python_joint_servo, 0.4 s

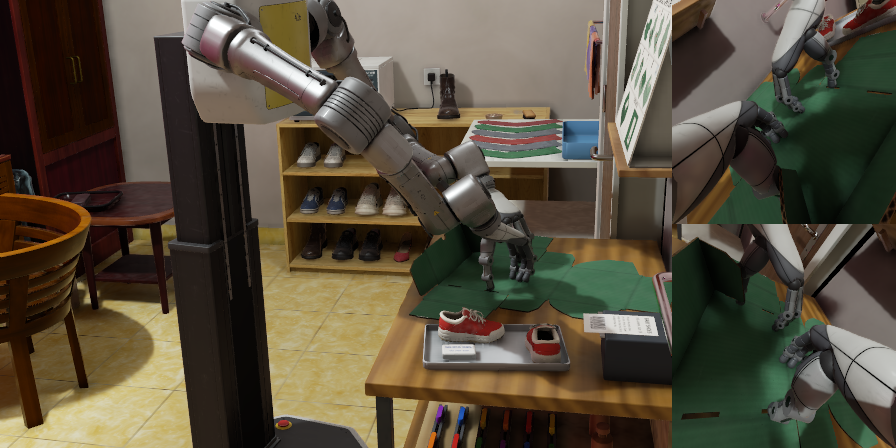R joints 67 34 -111 86 22 -14 62, 606 -16 18, 1 1 -100, 51 86 1, 63, tips 12 11 134, 25 90 135, 7 91 135, -11 92 131. L joints 17 29 -48 103 12 -55 32, 572 112 25, 7 -4 -100, -89 45 -8, 68, tips 12 -9 134, 25 -94 136, 6 -94 135, -11 -94 131. Torso joints 901. Base. Camera 1006 -1643 673, -41 86 -30, 91 42 -5
right.servo_j([1.165, 0.587, -1.938, 1.497, 0.392, -0.249, 1.080])
right.gripper.move(0.063)
right.move_thumb(0.012, 0.011, 0.134)
right.move_index(0.025, 0.090, 0.135)
right.move_middle(0.007, 0.091, 0.135)
right.move_ring(-0.011, 0.092, 0.131)
left.servo_j([0.297, 0.512, -0.835, 1.803, 0.202, -0.957, 0.559])
left.gripper.move(0.068)
left.move_thumb(0.012, -0.009, 0.134)
left.move_index(0.025, -0.094, 0.136)
left.move_middle(0.006, -0.094, 0.135)
left.move_ring(-0.011, -0.094, 0.131)
torso.move(0.901)
base.move(0.000, 0.000, 0.000)

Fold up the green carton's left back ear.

right.servo_j([1.120, 0.576, -1.920, 1.451, 0.371, -0.219, 1.065])
right.gripper.move(0.065)
right.move_thumb(0.012, 0.011, 0.135)
right.move_index(0.025, 0.088, 0.135)
right.move_middle(0.007, 0.097, 0.137)
right.move_ring(-0.011, 0.091, 0.131)
left.servo_j([0.355, 0.788, -0.896, 1.810, 0.532, -0.575, 0.319])
left.gripper.move(0.069)
left.move_thumb(0.012, -0.009, 0.133)
torso.move(0.899)
